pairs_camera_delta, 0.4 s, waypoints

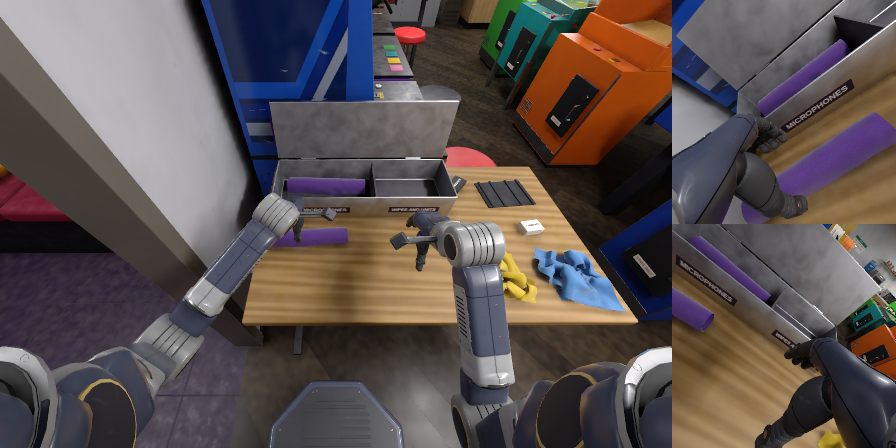R 194 49 629, 0 55 84, 0 -84 55, 96, tips 15 -13 123, 21 106 124, 4 106 125, -13 107 121, -28 105 102. L -104 5 724, -1 56 83, 4 83 -56, 74, tips 15 -2 124, 21 -91 125, 4 -91 125, -13 -92 122, -28 -92 108. Base. Head 0 52. Camera 659, 0 -61 -79

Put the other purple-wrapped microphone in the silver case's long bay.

R: position x=+0 y=+0 z=+0 thumb thumb_x=+0 thumb_y=+0 thumb_z=+0 index index_x=+0 index_y=+0 index_z=+1 middle middle_x=+0 middle_y=+0 middle_z=+1 ring ring_x=+0 ring_y=+1 ring_z=+0 little little_x=+0 little_y=+0 little_z=+0 | L: position x=+4 y=+31 z=+48 rotation rx=-0.1 ry=-0.9 rz=-1.1 grip=-1 thumb thumb_x=+0 thumb_y=+0 thumb_z=+0 index index_x=+0 index_y=+0 index_z=+0 middle middle_x=+0 middle_y=+0 middle_z=+0 ring ring_x=+0 ring_y=+0 ring_z=+0 little little_x=+0 little_y=-1 little_z=+0 | base forward=+0 left=+0 turn_left=+0.0
